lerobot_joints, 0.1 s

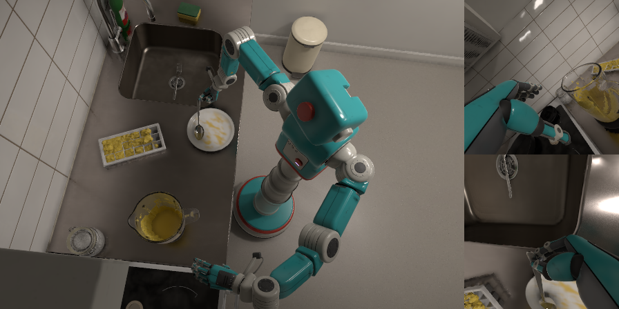R joints 40 101 -123 97 -81 -30 -5, 129 -444 42, 93 -20 -30, -31 -1 -95, 0, tips 9 28 82, 16 34 82, 4 35 83, -6 27 38, -14 26 35. L joints 86 24 -41 43 100 -71 -36, 485 88 333, 10 -51 -86, -60 65 -46, 63, tips 10 8 81, 14 -69 82, 3 -70 83, -8 -70 80, -19 -69 68. Torso joints 496. Camera 484 107 1153, -26 -24 -94, -77 63 5
{"right_j1.pos": 39.6, "right_j2.pos": 100.8, "right_j3.pos": -122.8, "right_j4.pos": 96.7, "right_j5.pos": -80.8, "right_j6.pos": -30.4, "right_j7.pos": -5.2, "right_grip.pos": 0, "right_thumb_x.pos": 9.0, "right_thumb_y.pos": 27.7, "right_thumb_z.pos": 81.5, "right_index_x.pos": 15.6, "right_index_y.pos": 34.1, "right_index_z.pos": 82.5, "right_middle_x.pos": 4.4, "right_middle_y.pos": 34.7, "right_middle_z.pos": 82.9, "right_ring_x.pos": -6.1, "right_ring_y.pos": 26.7, "right_ring_z.pos": 38.2, "right_little_x.pos": -13.7, "right_little_y.pos": 25.7, "right_little_z.pos": 34.9, "left_j1.pos": 85.8, "left_j2.pos": 23.9, "left_j3.pos": -41.4, "left_j4.pos": 42.9, "left_j5.pos": 100.3, "left_j6.pos": -70.9, "left_j7.pos": -35.5, "left_grip.pos": 100, "left_thumb_x.pos": 9.9, "left_thumb_y.pos": 7.6, "left_thumb_z.pos": 81.3, "left_index_x.pos": 13.9, "left_index_y.pos": -69.5, "left_index_z.pos": 82.1, "left_middle_x.pos": 2.6, "left_middle_y.pos": -69.8, "left_middle_z.pos": 82.7, "left_ring_x.pos": -8.3, "left_ring_y.pos": -70.2, "left_ring_z.pos": 80.2, "left_little_x.pos": -18.6, "left_little_y.pos": -68.7, "left_little_z.pos": 67.6, "t1.pos": 496.2}

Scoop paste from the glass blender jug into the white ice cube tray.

{"right_j1.pos": 39.1, "right_j2.pos": 106.3, "right_j3.pos": -118.2, "right_j4.pos": 105.6, "right_j5.pos": -63.7, "right_j6.pos": -28.9, "right_j7.pos": -29.3, "right_grip.pos": 0, "right_thumb_x.pos": 13.5, "right_thumb_y.pos": 51.4, "right_thumb_z.pos": 67.2, "right_index_x.pos": 12.2, "right_index_y.pos": 21.9, "right_index_z.pos": 76.4, "right_middle_x.pos": 2.5, "right_middle_y.pos": 20.8, "right_middle_z.pos": 74.0, "right_ring_x.pos": -6.2, "right_ring_y.pos": 26.7, "right_ring_z.pos": 37.8, "right_little_x.pos": -13.2, "right_little_y.pos": 25.7, "right_little_z.pos": 35.6, "left_j1.pos": 85.8, "left_j2.pos": 23.8, "left_j3.pos": -41.4, "left_j4.pos": 42.9, "left_j5.pos": 100.3, "left_j6.pos": -70.9, "left_j7.pos": -35.5, "left_grip.pos": 100, "left_thumb_x.pos": 10.0, "left_thumb_y.pos": 7.6, "left_thumb_z.pos": 81.3, "left_index_x.pos": 13.9, "left_index_y.pos": -69.4, "left_index_z.pos": 82.1, "left_middle_x.pos": 2.6, "left_middle_y.pos": -69.8, "left_middle_z.pos": 82.7, "left_ring_x.pos": -8.3, "left_ring_y.pos": -70.2, "left_ring_z.pos": 80.2, "left_little_x.pos": -18.6, "left_little_y.pos": -68.7, "left_little_z.pos": 67.6, "t1.pos": 496.1}
